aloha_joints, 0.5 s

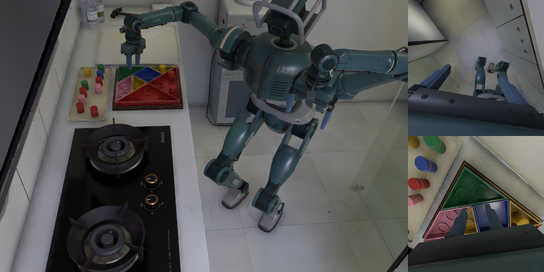R joints 75 109 -70 102 -89 95 -100, 263 -600 88, 0 -8 -100, -100 -4 0, 41. L joints -9 134 40 109 -40 96 -138, 328 256 294, 0 0 -100, 0 -100 0, 110. Torso joints 262. Base. Camera 1269 536 1021, -61 -43 -67, -62 78 6
[-0.150, 2.334, 0.707, 1.907, -0.700, 1.675, -2.413, 1.00, 1.315, 1.911, -1.217, 1.774, -1.549, 1.653, -1.740, 0.37, 0.262, 0.000, 0.000, 0.000]

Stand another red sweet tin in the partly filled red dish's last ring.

[-0.151, 2.335, 0.707, 1.907, -0.700, 1.675, -2.413, 1.00, 1.299, 1.489, -1.074, 1.204, -1.763, 1.737, -1.980, 0.37, 0.262, 0.000, 0.000, 0.000]
